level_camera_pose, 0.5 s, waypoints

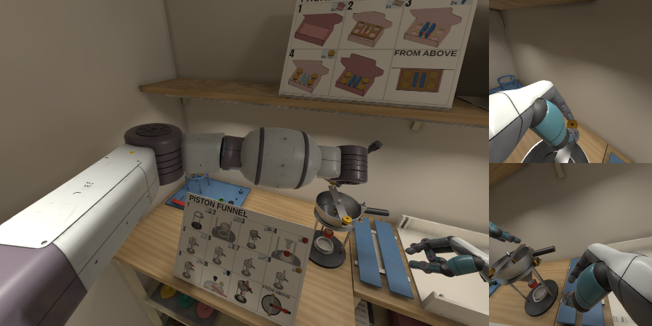R 491 521 329, -68 65 34, 46 1 89, 10, tips 21 37 153, 23 80 154, 8 54 93. L 315 414 559, 51 82 28, 50 -1 -87, 9, tips 22 -36 153, 24 -77 156, 9 -55 85. Base. Camera 695, 0 52 85, 100 0 0
R623630332432565534546501589010t500500500i500500500m500500500 L579604390551582528550499413009t500500500i500500500m500500500 B500500500

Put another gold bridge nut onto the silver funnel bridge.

R622630332432565534546500589010 L580604389551581528550499413000t500495499i501506498
